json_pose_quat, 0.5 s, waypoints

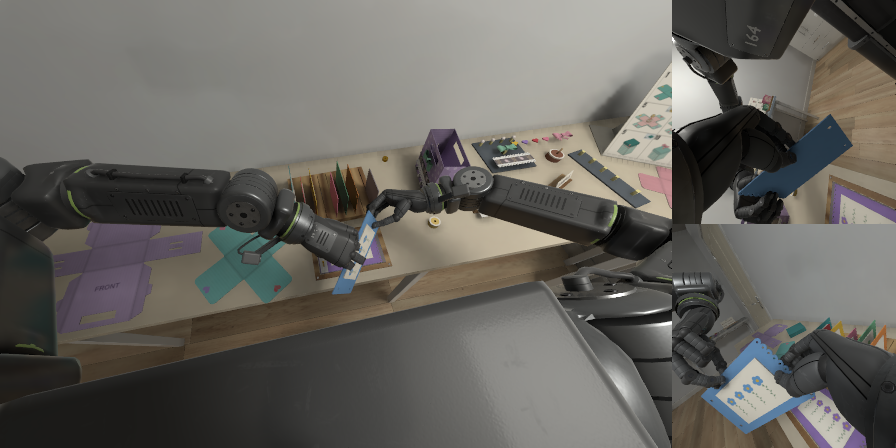R 330 -141 1013, -50 77 -39, 83 55 1, 0, tips 14 39 101, 17 48 104, 4 47 102, -11 55 102, -23 57 92. L 262 -68 1032, 11 -42 -90, 70 68 -23, 1, tips 13 -31 105, 20 -45 106, 5 -46 105, -8 -36 47, -18 -36 43. Base. Head -12 60. Camera 118 -15 1422, 49 -10 -87, -20 -98 0
{"right": {"position": [0.330, -0.141, 1.013], "rotation": [0.485, -0.393, -0.735, -0.266], "gripper": 0.000, "thumb": [0.014, 0.039, 0.101], "index": [0.017, 0.048, 0.104], "middle": [0.004, 0.047, 0.102], "ring": [-0.011, 0.055, 0.102], "little": [-0.023, 0.057, 0.092]}, "left": {"position": [0.262, -0.068, 1.032], "rotation": [0.129, 0.359, 0.907, -0.179], "gripper": 0.001, "thumb": [0.013, -0.031, 0.105], "index": [0.020, -0.045, 0.106], "middle": [0.005, -0.046, 0.105], "ring": [-0.008, -0.036, 0.047], "little": [-0.018, -0.036, 0.043]}, "base": [0.000, 0.000, 0.000], "head": [-0.205, 1.048]}

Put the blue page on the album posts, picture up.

{"right": {"position": [0.331, -0.144, 1.007], "rotation": [0.506, -0.414, -0.713, -0.253], "thumb": [0.014, 0.050, 0.095], "index": [0.017, 0.041, 0.101], "middle": [0.003, 0.042, 0.100]}, "left": {"position": [0.299, 0.000, 1.074], "rotation": [0.108, 0.338, 0.921, -0.161], "gripper": 0.012, "thumb": [0.013, -0.026, 0.104], "index": [0.020, -0.052, 0.105], "middle": [0.005, -0.052, 0.106], "ring": [-0.008, -0.034, 0.052], "little": [-0.018, -0.033, 0.047]}, "head": [-0.206, 1.047]}
